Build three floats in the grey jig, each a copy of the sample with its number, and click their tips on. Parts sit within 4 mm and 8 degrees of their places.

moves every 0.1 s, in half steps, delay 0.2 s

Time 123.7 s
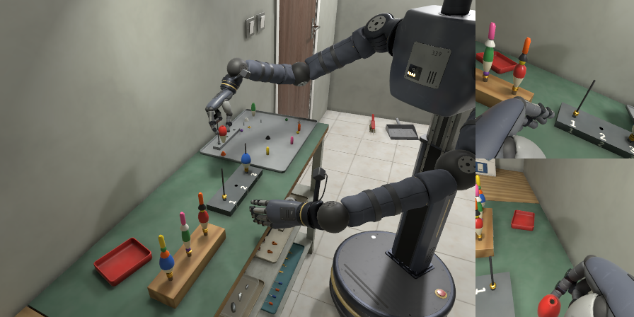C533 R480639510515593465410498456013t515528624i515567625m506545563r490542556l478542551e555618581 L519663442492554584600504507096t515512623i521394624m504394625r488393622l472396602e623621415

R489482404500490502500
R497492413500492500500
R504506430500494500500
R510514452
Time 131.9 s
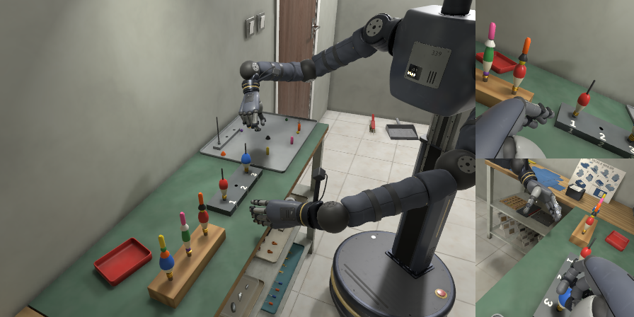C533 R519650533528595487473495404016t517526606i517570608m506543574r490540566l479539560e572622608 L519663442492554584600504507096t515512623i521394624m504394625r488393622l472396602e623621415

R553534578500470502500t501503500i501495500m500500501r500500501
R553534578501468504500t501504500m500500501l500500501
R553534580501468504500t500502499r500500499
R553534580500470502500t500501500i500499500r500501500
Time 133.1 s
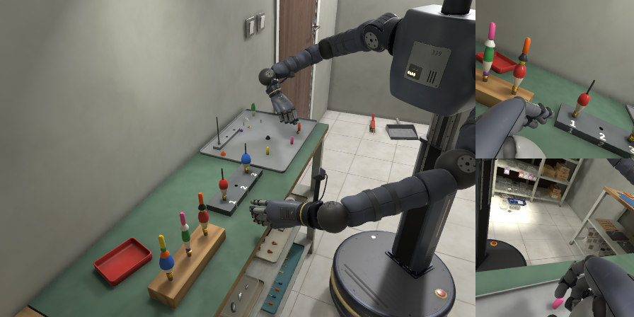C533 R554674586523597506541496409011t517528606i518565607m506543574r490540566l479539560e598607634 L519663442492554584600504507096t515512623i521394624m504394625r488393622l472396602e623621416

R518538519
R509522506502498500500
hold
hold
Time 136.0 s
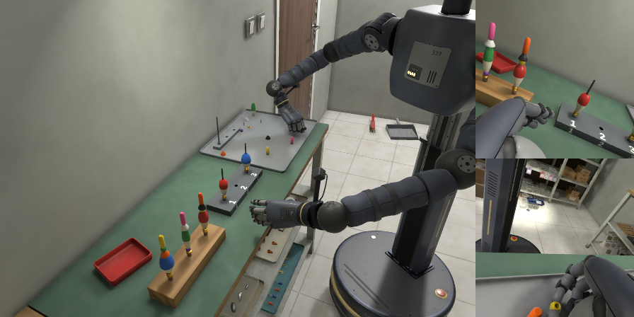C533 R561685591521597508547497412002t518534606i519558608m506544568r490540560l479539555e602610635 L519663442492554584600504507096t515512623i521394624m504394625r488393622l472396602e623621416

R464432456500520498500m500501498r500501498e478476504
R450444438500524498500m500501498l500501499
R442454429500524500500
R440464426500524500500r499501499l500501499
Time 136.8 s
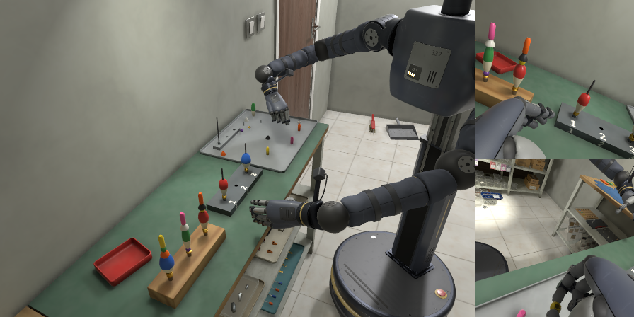C533 R540663565523597501516497401002t518534606i518558608m506545565r490541557l478541552e588610628 L519663442492554584600504507096t515512623i521394624m504394625r488393622l472396602e623621415

R437476420498526500500
R437476422498526502500
R439476422500524502500
R439476422500524502500
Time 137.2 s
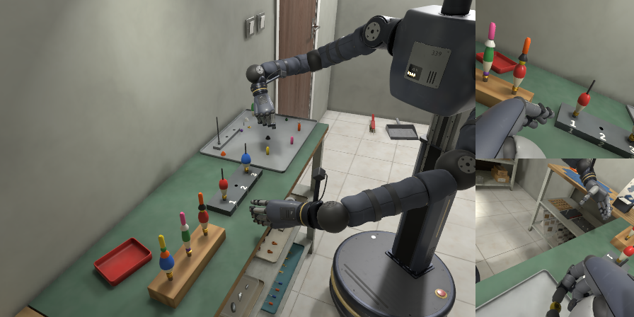C533 R525658547523597496497497400002t518534606i518558608m506545565r490541557l478541552e577618616 L519663442492554584600504507096t515512623i521394624m504394625r488393622l472396602e623621415

R437476420498524502500
R437476420498524502500
R439476422500524502500
R439476422500524502500
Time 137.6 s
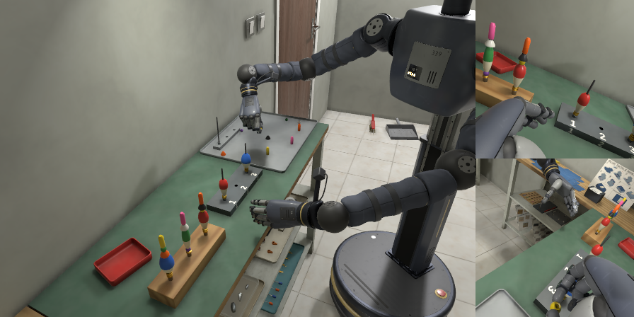C533 R511652529522597492479497402002t518534606i518558608m506545565r490541557l478541552e566621601 L519663442492554584600504507096t515512623i521394624m504394625r488393622l472396602e623621415

R437476422500524502500
R439476422500524500500
R439476422500524502500
R437476422500524502500
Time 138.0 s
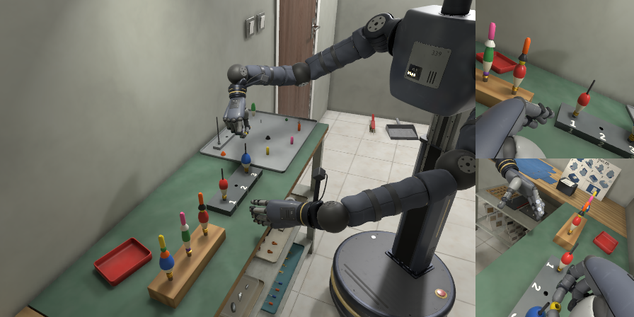C533 R497647512521597488462497408002t518534606i518558608m506545565r490541557l478541552e557619584 L519663442492554584600504507096t515512623i521394624m504394625r488393622l472396602e623621415

R439478422498524502500
R439482420498526502500
R437488420500526502500
R441498423500524502500
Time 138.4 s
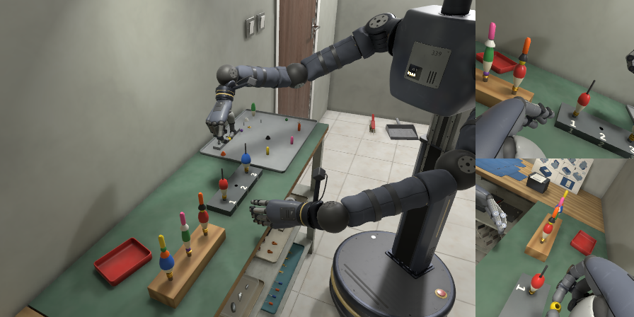C533 R483642494518597484445497417002t518534606i518558608m506545565r490541557l478541552e550613566 L519663442492554584600504507096t515512623i521394624m504394625r488393622l472396602e623621415

R467520439500518502500
R495542458500512502500
R511546474500508502500
R517534481
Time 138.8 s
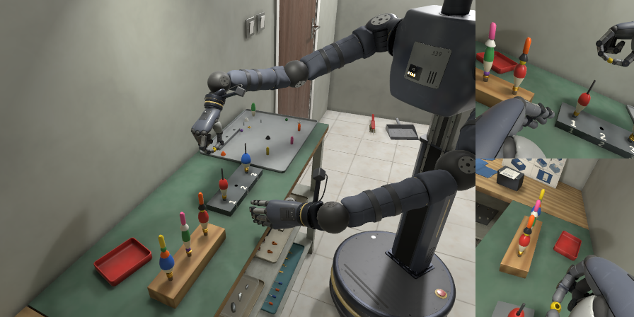C533 R476645480515597482434497425002t518534606i518558608m506545565r490541557l478541552e549607551 L519663442492554584600504508096t515512623i521394624m504394625r488393622l472396602e623621415

R512516488
R507506495
hold
Rt499503498r500501500
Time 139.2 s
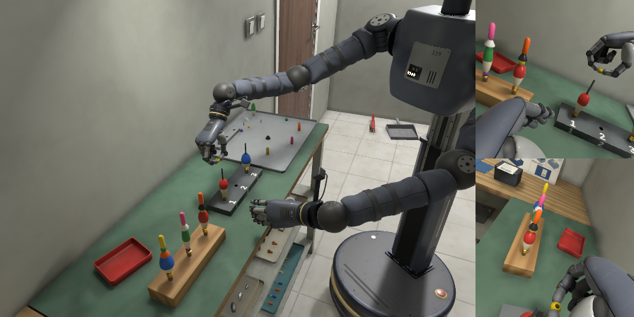C533 R478649477515597482433496426002t518534606i518558608m506545565r490541557l478541552e550611550 L519663442492554584600504507096t515512623i521394624m504394625r488393622l472396602e623621415

hold
R504504497
R509506492
R512508488
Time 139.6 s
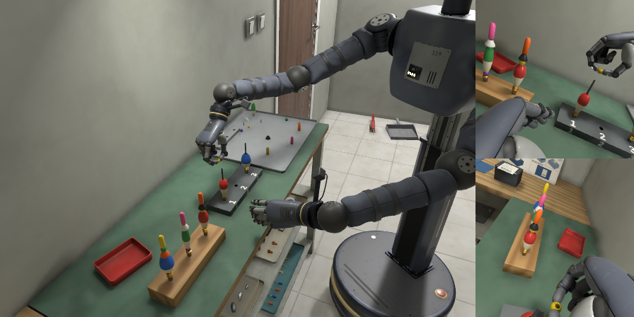C533 R478650477515597482433496426002t517534606i518558608m506545565r490542557l478541552e550611550 L519663442492554584600504507096t515512623i521394624m504394625r488393622l472396602e623621415

R512508490
R509510494
R504510497
R502510498
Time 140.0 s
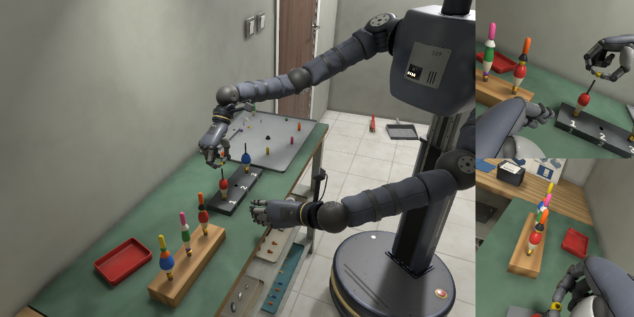C533 R481652475514597482433497426002t517534606i518558608m506545565r490542557l478541552e551613550 L519663442492554584600504507096t515512623i521394624m504394625r488393622l472396602e623621415

R500510500
R500512500
R500516500
R500520502
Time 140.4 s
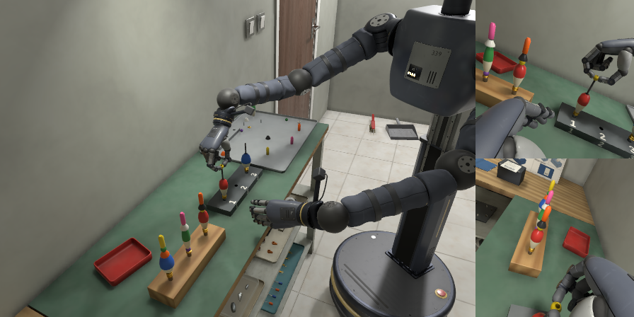C533 R481654474514597482433496426002t517534606i518558608m506545565r490542557l478541552e552614550 L519663442492554584600504507096t515512623i521394624m504394625r488393622l472396602e623621415

R500522502
R500528500
R500532500
R502528500
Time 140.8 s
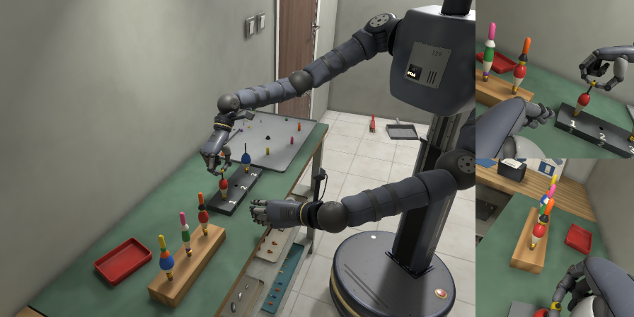C533 R481660475515597482433497426002t517534606i518558608m506545565r490542557l478541552e553615549 L519663442492554584600504507096t515512623i521394624m504394625r488393622l472396602e623621415

R502520500
R500510500
hold
hold
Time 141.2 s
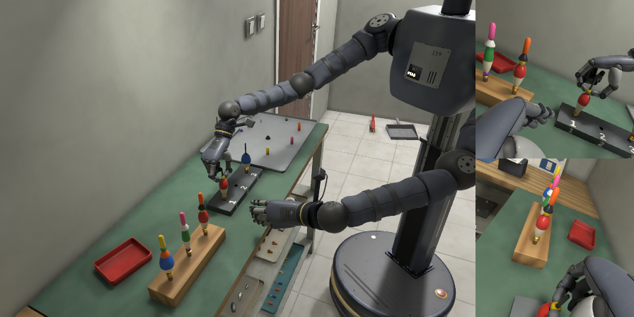C533 R481664474515597482433497426002t517534606i518558608m506545565r490542557l478541552e553616548 L519663442492554584600504507096t515512623i521394624m504394625r488393622l472396602e623621415

Rt500502499
Rt500501500i500499500
Rt500499500i500501500
Rt500497500i500502499
Rt500496500i500503500
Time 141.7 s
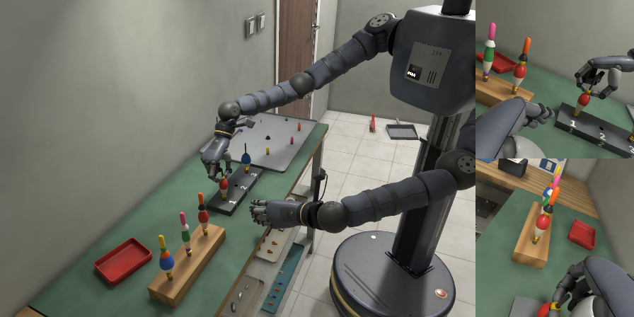C533 R481664474515597482433497426003t517534606i518558608m506545565r490542557l478541552e553616548 L519663442492554584600504507096t515512623i521394624m504394625r488393622l472396602e623621415

Rt500496500i500504500
Rt500492501i499510500m500499504r500498503l500498502
Rt500495501m500500506r500497504l501498503
Rt500497500m500500506r500499506l501498503
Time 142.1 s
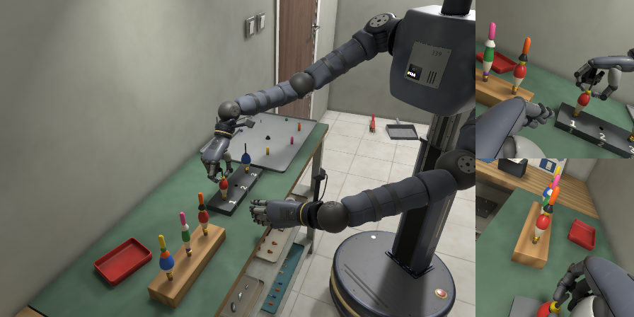C533 R481664474515597482433497426010t517529606i518563608m506544565r490542558l478541552e553616548 L519663442492554584600504507096t515512623i521394624m504394625r488393622l472396602e623621415

Rm500500505l500500505
R500496502m500499504r500501503l500500503
R497480505r500500502l500500503
R495460507m500500501r500500502
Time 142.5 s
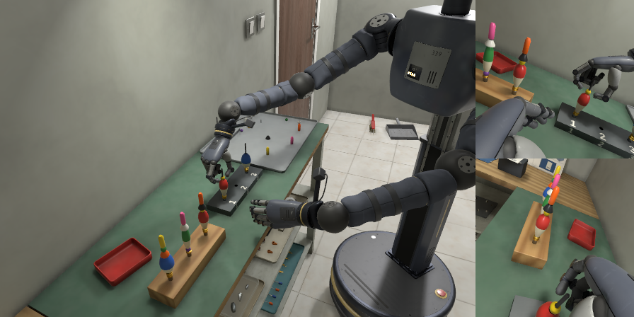C533 R481664474515597482433497426017t517524607i517570608m506544572r490540564l479539558e553616548 L519663442492554584600504507096t515512623i521394624m504394625r488393622l472396602e623621415

R496444511
R497436517e487480527
R506432533500502498500
R518436554497504496500
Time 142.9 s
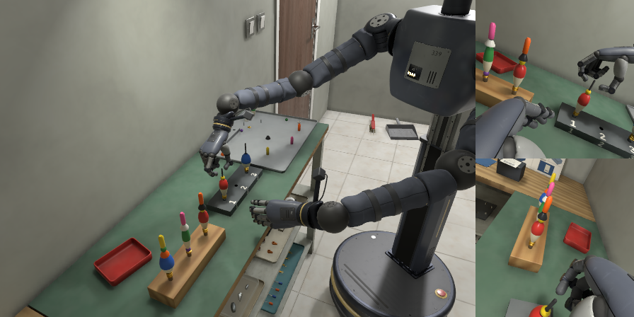C533 R480655477514597482433496426018t517524607i517570608m506543574r490540566l479539560e551613552 L519663442492554584600504507096t515512623i521394624m504394625r488393622l472396602e623621415

R528464576497504496500
R535496591497504496500
R538516597497504496500
R538524597497504496500
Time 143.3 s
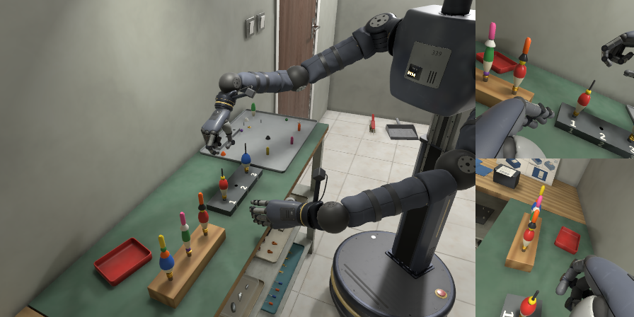C533 R484644490515597481431496428018t517524607i517570608m506543574r490540566l479539560e553617570 L519663442492554584600504507096t515512623i521394624m504394625r488393622l472396602e623621416

R537530595497502494500
R537532595497502494500
R537532595497504496500
R537532595495504497500
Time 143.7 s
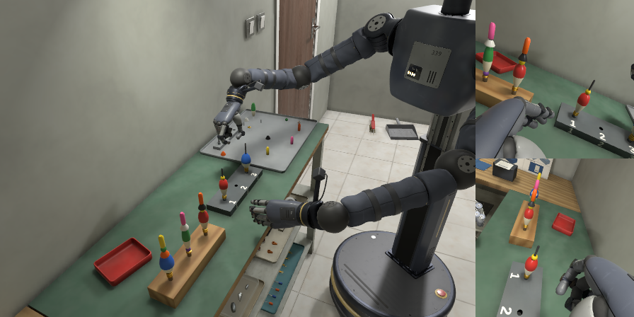C533 R493650511517596478428496430018t517524607i517570608m506543574r490540566l479539560e562623591 L519663442492554584600504507096t515512623i521394624m504394625r488393622l472396602e623621416

R535532593
R535532593497502496500
R537532593497504496500
R537530593497504496500
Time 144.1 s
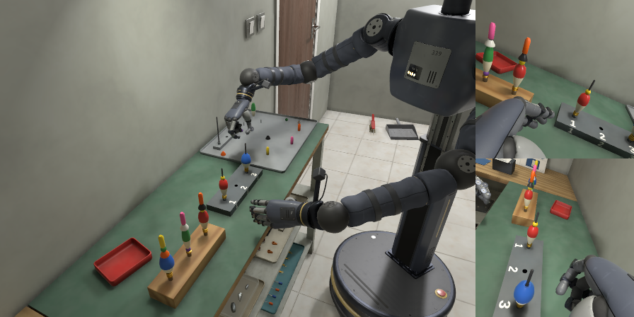C533 R501657532517595475427496432018t517524607i517570608m506543574r490540566l479539560e574622610 L519663442492554584600504507096t515512623i521394624m504394625r488393622l472396602e623621416

R535530593497504496500
R535532593497504496500
R537532593499504496500
R537532593499504496500
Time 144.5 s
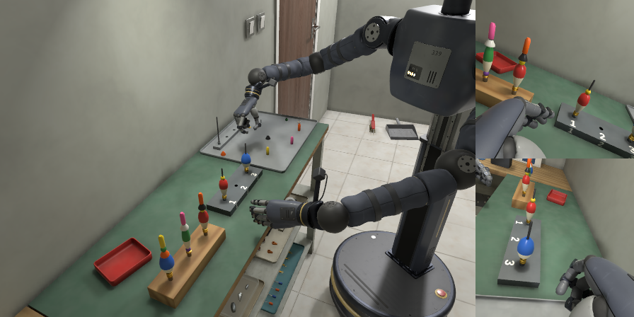C533 R509663553518594472424496435018t517524607i517570608m506543574r490540566l479539560e587617624 L519663442492554584600504507096t515512623i521394624m504394625r488393622l472396602e623621416

R537532593
R537534591497502496500
R538542585497504496500
R535548571
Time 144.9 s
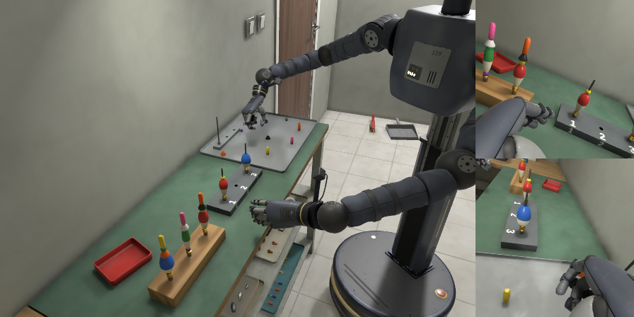C533 R517670574519594470422496437018t517524607i517570608m506543574r490540566l479539560e600615632 L519663442492554584600504507096t515512623i521394624m504394625r488393622l472396602e623621416

R527548540500502498500e526514499
R517540513
R508524501
hold
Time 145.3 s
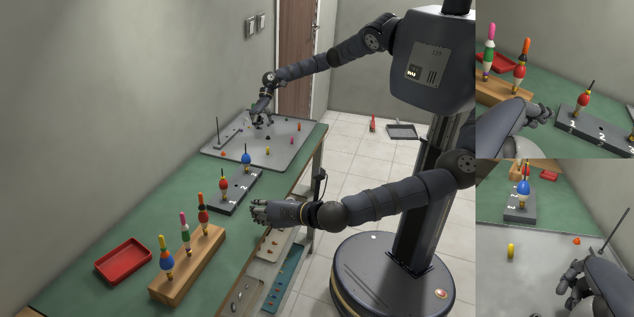C533 R524680586520593468421496439018t517524607i517570608m506543574r490540566l479539560e607618632 L519663442492554584600504507096t515512623i521394624m504394625r488393622l472396602e623621416

hold
hold
R503512493
R506524489
